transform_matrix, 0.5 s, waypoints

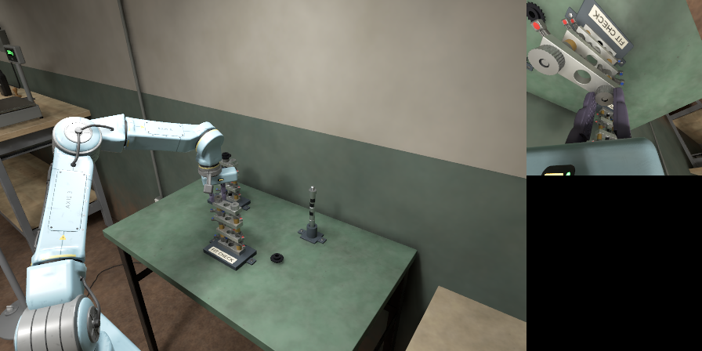R 583 141 200, 0 1 -100, -82 57 0, 25. Base. Camera -26 -592 767, 67 58 -47, 63 -77 -5
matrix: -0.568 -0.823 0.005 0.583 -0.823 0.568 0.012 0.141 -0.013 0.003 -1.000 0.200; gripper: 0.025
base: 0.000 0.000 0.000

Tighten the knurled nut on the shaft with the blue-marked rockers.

matrix: -0.704 -0.711 0.009 0.585 -0.711 0.704 0.010 0.143 -0.014 0.001 -1.000 0.200; gripper: 0.000
